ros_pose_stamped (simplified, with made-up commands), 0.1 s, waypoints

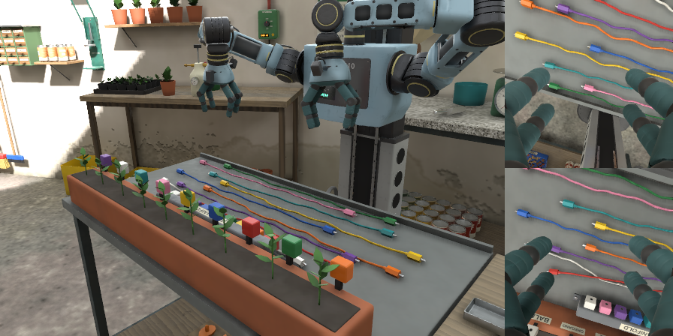R 408 -217 248, -11 -15 -98, -30 95 -11, 64, tips 19 -39 132, 19 42 132, -19 42 132, -19 -42 132. L 423 186 269, 10 14 -98, 27 -96 -11, 63, tips 19 39 131, 19 -41 131, -19 -41 131, -19 41 131. Base. Camera 1146 689 478, -65 -68 -34, -72 70 -3
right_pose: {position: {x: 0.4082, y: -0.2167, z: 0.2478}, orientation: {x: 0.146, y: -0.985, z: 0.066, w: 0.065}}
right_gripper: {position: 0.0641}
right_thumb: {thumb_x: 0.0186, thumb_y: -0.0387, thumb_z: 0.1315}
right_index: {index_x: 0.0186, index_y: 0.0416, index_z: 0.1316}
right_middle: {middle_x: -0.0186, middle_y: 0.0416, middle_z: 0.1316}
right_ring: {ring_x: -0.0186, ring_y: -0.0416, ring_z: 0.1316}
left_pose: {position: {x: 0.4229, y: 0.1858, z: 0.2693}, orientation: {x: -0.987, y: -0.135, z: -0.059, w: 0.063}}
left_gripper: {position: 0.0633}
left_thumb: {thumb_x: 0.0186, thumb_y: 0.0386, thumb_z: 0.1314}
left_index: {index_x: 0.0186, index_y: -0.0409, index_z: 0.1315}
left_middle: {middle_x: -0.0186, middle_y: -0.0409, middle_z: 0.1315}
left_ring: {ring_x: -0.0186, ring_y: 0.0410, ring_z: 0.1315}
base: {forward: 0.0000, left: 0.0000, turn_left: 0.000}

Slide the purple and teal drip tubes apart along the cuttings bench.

right_pose: {position: {x: 0.3988, y: -0.2315, z: 0.2218}, orientation: {x: 0.231, y: -0.962, z: 0.108, w: 0.103}}
right_gripper: {position: 0.0416}
right_thumb: {thumb_x: 0.0186, thumb_y: -0.0302, thumb_z: 0.1305}
right_index: {index_x: 0.0186, index_y: 0.0277, index_z: 0.1306}
right_middle: {middle_x: -0.0186, middle_y: 0.0277, middle_z: 0.1306}
right_ring: {ring_x: -0.0186, ring_y: -0.0277, ring_z: 0.1306}
left_pose: {position: {x: 0.4418, y: 0.2078, z: 0.2374}, orientation: {x: -0.964, y: -0.225, z: -0.100, w: 0.104}}
left_gripper: {position: 0.0406}
left_thumb: {thumb_x: 0.0186, thumb_y: 0.0301, thumb_z: 0.1314}
left_index: {index_x: 0.0186, index_y: -0.0267, index_z: 0.1315}
left_middle: {middle_x: -0.0186, middle_y: -0.0267, middle_z: 0.1315}
left_ring: {ring_x: -0.0186, ring_y: 0.0268, ring_z: 0.1315}
